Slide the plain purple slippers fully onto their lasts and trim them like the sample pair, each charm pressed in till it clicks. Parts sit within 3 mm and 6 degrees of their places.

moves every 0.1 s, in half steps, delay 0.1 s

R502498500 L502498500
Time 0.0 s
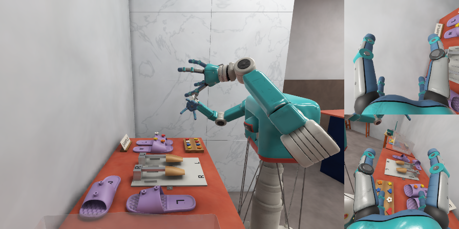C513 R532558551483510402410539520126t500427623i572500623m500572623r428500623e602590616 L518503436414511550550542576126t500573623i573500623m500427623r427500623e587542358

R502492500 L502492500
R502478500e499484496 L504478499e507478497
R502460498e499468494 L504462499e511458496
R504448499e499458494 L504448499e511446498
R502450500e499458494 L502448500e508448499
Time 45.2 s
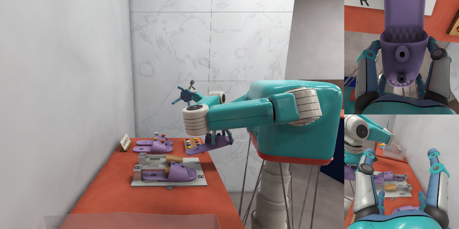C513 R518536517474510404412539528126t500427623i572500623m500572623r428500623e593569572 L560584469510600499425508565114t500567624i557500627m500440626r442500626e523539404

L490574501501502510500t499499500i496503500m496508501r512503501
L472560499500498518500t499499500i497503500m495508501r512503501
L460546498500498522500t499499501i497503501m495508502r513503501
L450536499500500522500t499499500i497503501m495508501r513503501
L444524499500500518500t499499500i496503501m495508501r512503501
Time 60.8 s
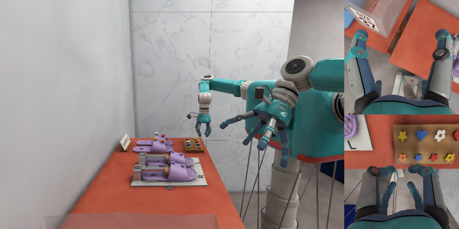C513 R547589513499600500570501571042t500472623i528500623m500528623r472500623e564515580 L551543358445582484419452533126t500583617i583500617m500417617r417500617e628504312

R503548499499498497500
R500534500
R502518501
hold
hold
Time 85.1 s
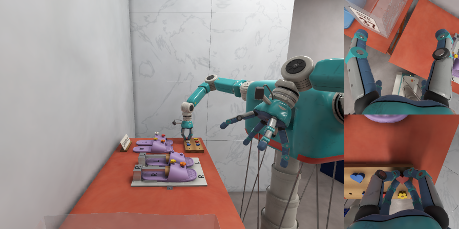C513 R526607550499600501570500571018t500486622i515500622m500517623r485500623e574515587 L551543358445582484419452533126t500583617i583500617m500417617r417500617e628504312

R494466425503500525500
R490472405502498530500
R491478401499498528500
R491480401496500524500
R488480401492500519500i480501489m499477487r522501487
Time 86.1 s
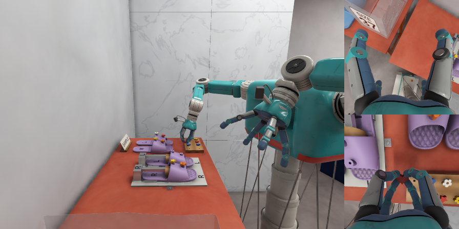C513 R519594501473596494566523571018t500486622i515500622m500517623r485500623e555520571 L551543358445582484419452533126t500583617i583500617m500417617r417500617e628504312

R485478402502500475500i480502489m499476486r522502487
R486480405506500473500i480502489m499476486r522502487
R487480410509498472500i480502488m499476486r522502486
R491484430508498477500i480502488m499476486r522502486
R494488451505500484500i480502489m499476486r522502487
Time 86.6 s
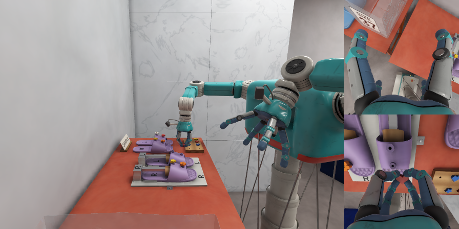C513 R515590475497600498569503573018t500486622i515500622m500517623r485500622e541522545 L551543358445582484419452533126t500583617i583500617m500417617r417500617e628504312

R498494477503500492500i481502489m499476486r522502487
R500496493t500513493i481502489m499476486r522502487
R502496501500500500500i480502489m498476486r522502487
Ri480502489m498476486r522502487
R499500502i481502489m498476486r522502487
R490510501i480503489m498476486r522503487
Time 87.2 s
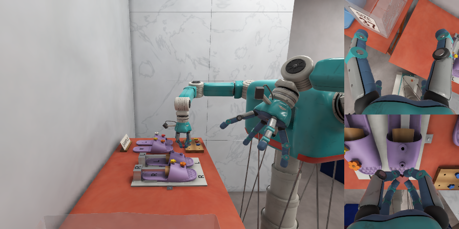C513 R514589471503600500569498572018t500486622i515500622m500517623r485500622e538523537 L551543358445582484419452533126t500583617i583500617m500417617r417500617e628504312

R482522502501498498500i480503489m498476486r522503487
R484526502i480503489m498476486r522503487
R493524500i480503489m498476486r522503487
R497514501i480503489m498476486r522503487
Ri480503489m498476486r522503487
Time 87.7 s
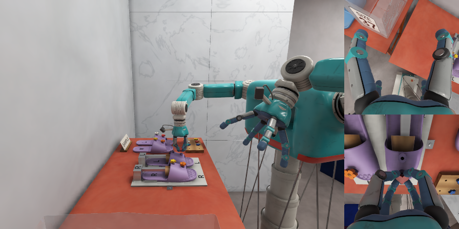C513 R511595471504600501568497573018t500486622i515500623m500517623r485500622e538526535 L551543358445582484419452533126t500583617i583500617m500417617r417500617e628504312

Ri480503489m498476486r522503487
Ri481503489m498476486r522503487
Ri481503489m498476486r522503487
R503498499i481503489m498476486r522503487
R504500498i481503488m498476485r522503486
R504504498i481503488m498476485r522503486
R503508499i481503489m498476486r522503487
Ri481503489m498477486r522503487
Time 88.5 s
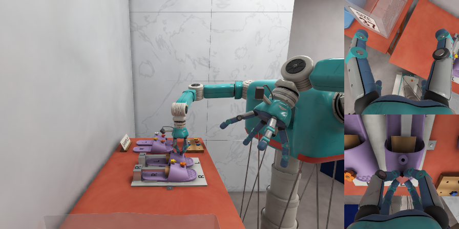C513 R511596471503600501568497573018t500486622i515500622m500517623r485500622e538527534 L551543358445582484419452533126t500583617i583500617m500417617r417500617e628504312

R502500501i481503489m498477486r522503487
Ri481503489m498477486r522503487
Ri481503489m498477486r522503487
R502498501t499515491i478503486m498472482r526503483
R502502501t499518489i474503482m498469478r529503479
R502508501i473503482m498468477r530503478
R503510499i474503482m498468477r530503478
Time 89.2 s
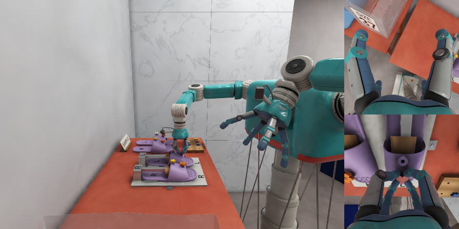C513 R511597471503600501568497573017t500486622i514500622m500517623r485500622e538528534 L551543358445582484419452533126t500583617i583500617m500417617r417500617e628504312

R503514499t499518489i474503483m498469479r530503479
R500520500t499518489i474503482m498469478r529503479
R502524501t499518489i474503483m498469479r529503480
R502528501t500520487i473500481m500470480
R502530501
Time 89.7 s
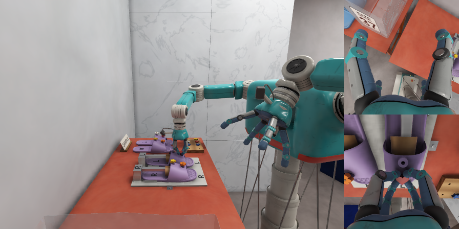C513 R511598471503600501568498573017t500487622i514500621m500517622r485500622e538528534 L551543358445582484419452533126t500583617i583500617m500417617r417500617e628504312

R502532501
hold
R503530502
hold
R503526502
R503512502
R503498502t500514492i479500488m500476487r523500487
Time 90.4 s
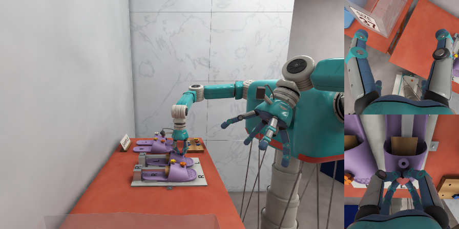C513 R511598471503600500568498573017t500488621i513500621m500518622r485500622e538529534 L551543358445582484419452533126t500583617i583500617m500417617r417500617e628504312

R503496502t500505498i492500497m500491497r509500497
Rt500499500i501500500m500501500r500500499
Rt500498499i501500499m500502499r499500499
Rt500498499i502500499m500503499r498500499
Rt500497499i503500499m500503499r497500499
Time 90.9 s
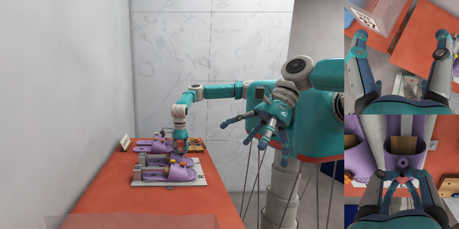C513 R511598471503600501568497573021t500485622i515500622m500520623r483500622e538528534 L551543358445582484419452533126t500583617i583500617m500417617r417500617e628504312

Rm500503500
Rm500501500r498500500
R502494501t500495501i505500501m500502501r495500501
R502476504499500502500t500492501i508500501m500504501r493500501
R506460513497500505500t500491502i508500502m500504501r493500501
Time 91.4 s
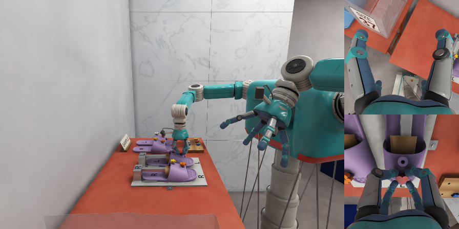C513 R511598471503600501568497573029t500481621i520500621m500523622r479500622e538528534 L551543358445582484419452533126t500583617i583500617m500417617r417500617e628504312

R515470546494500517500m500504501
R526490577490502527500i504500501
R533504596490502530500e543478614
R534508598494502527500t500499500
R536508595497502522500
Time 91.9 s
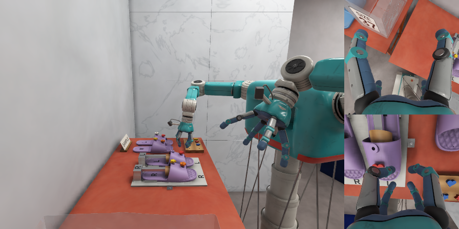C513 R516594488483598494568516572041t500473623i527500623m500527623r473500623e544522554 L551543358445582484419452533126t500583617i583500617m500417617r417500617e628504312

R536510595502502516500
R532512597
R530510596507500497500
R530510596508502488500r499500500
R530510596508502481500
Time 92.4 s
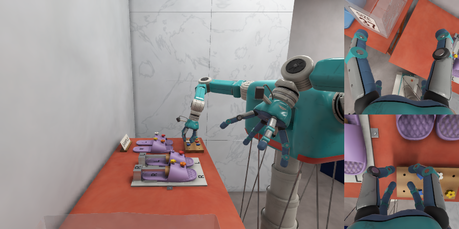C513 R525597514476597497567518572042t500472623i528500623m500527623r473500623e560518576 L551543358445582484419452533126t500583617i583500617m500417617r417500617e628504312

R527510594506500476500
R524508587503500473500
R520506568499502476500
R514504548499502483500
R508502524499500490500
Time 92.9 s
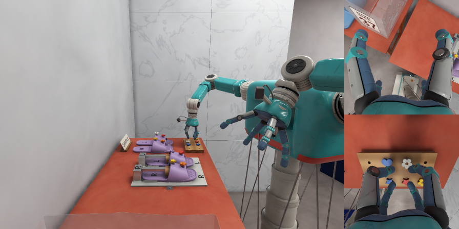C513 R532600536497600500570502571042t500472623i528500623m500527623r472500623e573513586 L551543358445582484419452533126t500583617i583500617m500417617r417500617e628504312

hold
hold
hold
hold
R490508501502500501500t500502500i498500500m500498500r502500500e487500491
R478518500t500504499i494500498m500493498r506500498
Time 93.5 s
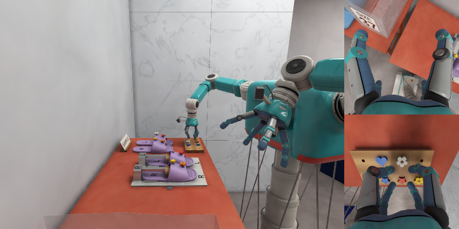C513 R533600538500600500570500571042t500472623i528500623m500527623r472500623e574513587 L551543358445582484419452533126t500583617i583500617m500417617r417500617e628504312

R472524499t500501500i498500500m500498500r502500500
R476530501t500505499i493500498m500492498r507500498
R486528500t500499501i502500501m500502501r499500501
R494524498t500502501i498500501m500497501r502500501
R499514502t500509501i491500501m500491501r508500501
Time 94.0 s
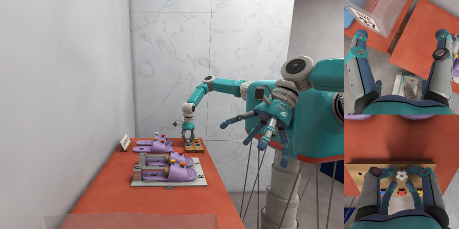C513 R527607538500600500570500571033t500476622i523500622m500522622r477500622e569517584 L551543358445582484419452533126t500583617i583500617m500417617r417500617e628504312

R502504501t500512500m500489500r510500500
Rt500506500i495500500m500495500r505500500
Rt500502499i498500499m500497499
Rt500508496i489500495m500488495r510500495
Rt500513493i481500490m500480490r518500490
Rt500517490i477500486m500476486r523500486
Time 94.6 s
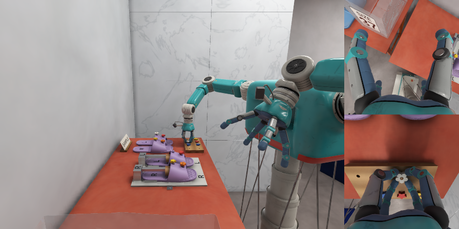C513 R527608538500600501570500571023t500482624i518500623m500519623r481500623e568518584 L551543358445582484419452533126t500583617i583500617m500417617r417500617e628504312

Rt500516491i478500487r522500488
Rm500478487
R502504501m500478488r521500489
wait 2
R501482498500500500500
R499462487499500504500
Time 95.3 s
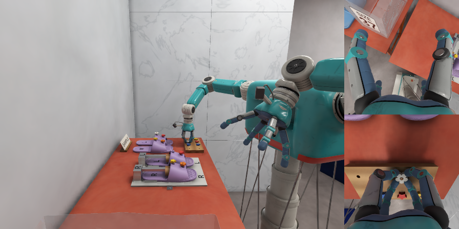C513 R527608538500600500570500571021t500483623i517500623m500517623r483500622e568518584 L551543358445582484419452533126t500583617i583500617m500417617r417500617e628504312

R488454456501500517500
R481460426501500527500
R475468410499500531500
R471472405496500528500
R472472403493500522500
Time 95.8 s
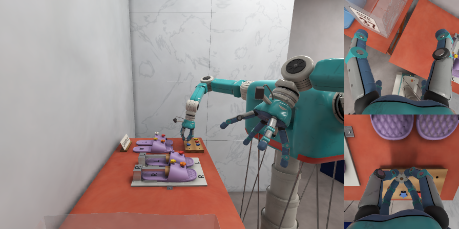C513 R522600524483598501569512571021t500483623i517500623m500517623r483500622e564517580 L551543358445582484419452533126t500583617i583500617m500417617r417500617e628504312

R472472403491500513500e448508445
R470472404493500503500
R468472405496500495500
R471472405497500486500
R470470404500500481500
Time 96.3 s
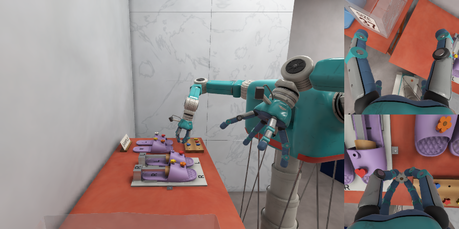C513 R513593498474596495568522570021t500483623i517500623m500517623r483500622e550519565 L551543358445582484419452533126t500583617i583500617m500417617r417500617e628504312

R470472407504500476500
R471474412507498474500
R478480431508498477500
R486486452506500483500
R494490477
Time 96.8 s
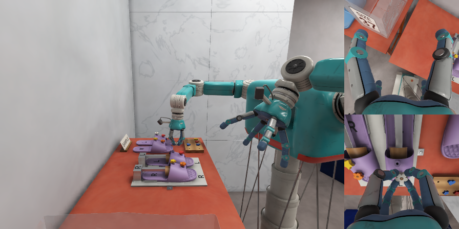C513 R505586473497600500570502571021t500483623i517500623m500517623r483500622e539521538 L551544357445582484419452533126t500583617i583500617m500417617r417500617e628504312

hold
hold
hold
R487510501
R477522502501502498500
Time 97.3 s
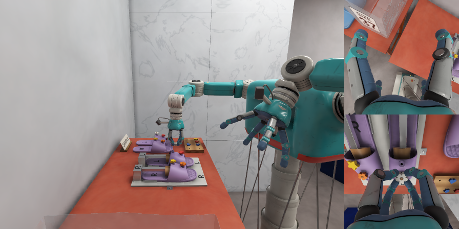C513 R504586471499600500570501571021t500483623i517500623m500517623r483500622e538521534 L551543358445582484419452533126t500583617i583500617m500417617r417500617e628504312

R482526502
R490522501
R498514499
hold
hold
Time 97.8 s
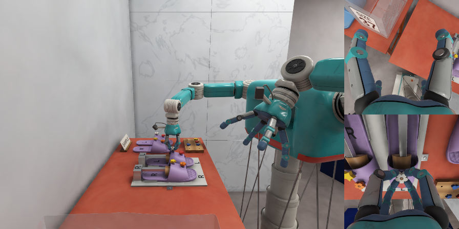C513 R501592471500600501571499570021t500483623i517500623m500517623r483500622e537524531 L551543358445582484419452533126t500583617i583500617m500417617r417500617e628504312

hold
hold
R502498501499500502500
R502504501
R502508501
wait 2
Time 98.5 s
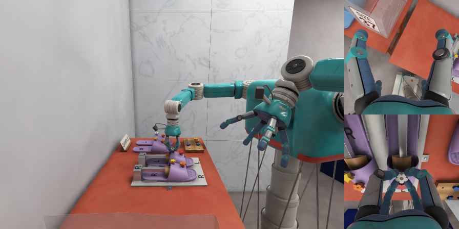C513 R501593471499600501571500570021t500483623i517500623m500517623r483500622e537525531 L551543358445582484419452533126t500583617i583500617m500417617r417500617e628504312

hold
R502502501t500520488i472500482m500472482r527500483
R502508501t500522487i471500481m500471481r528500482
R502512501i471500480m500470480r529500481
R502516501
R502520501
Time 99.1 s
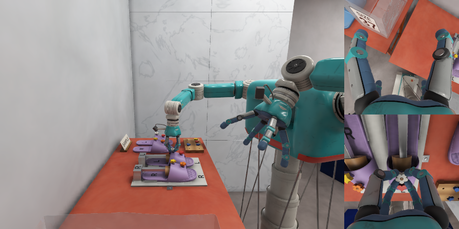C513 R501594471499600500571501570020t500483623i517500622m500517622r483500622e537526531 L551543358445582484419452533126t500583617i583500617m500417617r417500617e628504312

R502524501
R502530501
R502532501
R501532503
R501532503
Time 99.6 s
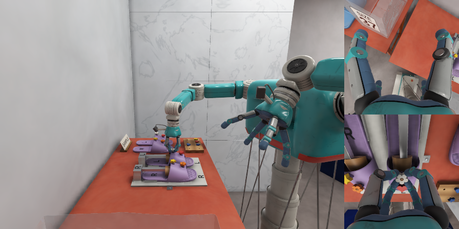C513 R501595471498600500571501570020t500484622i517500622m500517622r483500622e537526531 L552543358445582484419452533126t500583617i583500617m500417617r417500617e628504312

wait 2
R501514503
R501498503t500516491i477500487m500477487r522500488
R501496503t500506498i491500497m500491497r508500497
Rt500499500i501500500m500501500r500500499
R502498501t500498500i502500500m500502500r499500500
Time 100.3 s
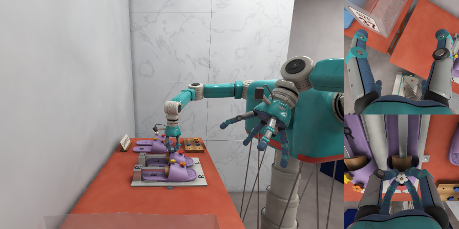C513 R501594471499600500571500570022t500483623i517500623m500517623r482500622e537526531 L551544358445582484419452533126t500583617i583500617m500417617r417500617e628504312

Rt500498499i503500499m500503499r498500499
Rt500497499i503500499m500503499r497500499
hold
Rm500502500r498500500
R502492501t500495501i505500501m500505501r495500501
R502474501t500487500i513500501m500513501r487500501
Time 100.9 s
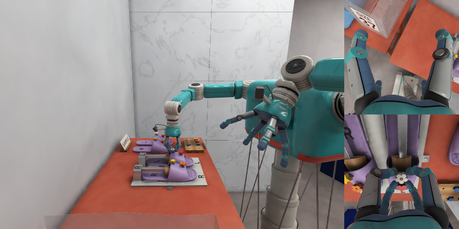C513 R501594471499600501571500570029t500479622i521500622m500521622r479500621e537526531 L551543358445582484419452533126t500583617i583500617m500417617r417500617e628504312

R502450501499500504500t500479500i521500501m500521501r479500501
R503424507492500519500t500474500i527500501m500527501r473500501
R504408512487500535500t500472500i529500500m500529500r471500500
R507400519481500547500t500476500i527500500m500527500r473500500
R507406519478500552500t500484500m500518499
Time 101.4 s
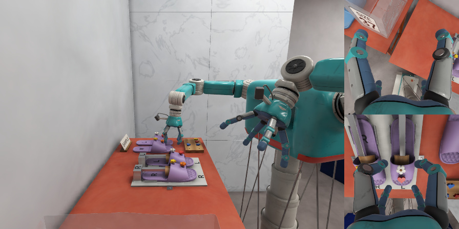C513 R501579472485599496570513570084t500450623i548500624m500548624r452500624e539517539 L551543358445582484419452533126t500583617i583500617m500417617r417500617e628504312

R506426516482498543500
R505450510488498530500t500497500e522476540
R504472505492500516500
hold
R500496500
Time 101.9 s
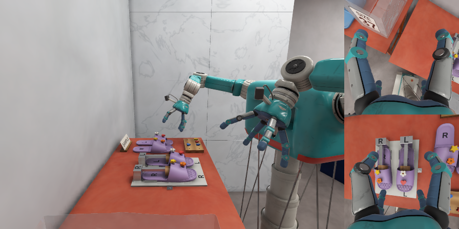C513 R501563476454587482560545566118t500434623i565500624m500565623r434500623e545509554 L551544358445582484419452533126t500583617i583500617m500417617r417500617e628504312

hold
hold
hold
hold
R502498501
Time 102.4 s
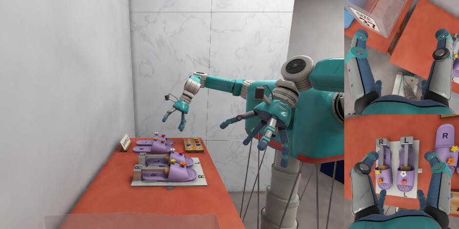C513 R501562476453586482559546566118t500434623i566500624m500566623r434500623e545509554 L551543358445582484419452533126t500583617i583500617m500417617r417500617e628504312

hold
hold
hold
hold
hold
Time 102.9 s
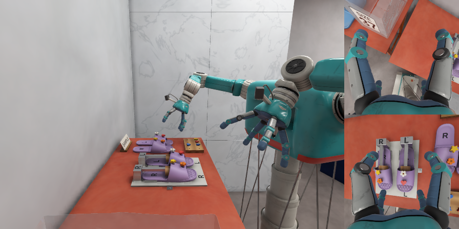C513 R501562476453587482560546566118t500434623i566500624m500566623r434500623e545509554 L551543358445582484419452533126t500583617i583500617m500417617r417500617e628504312

done
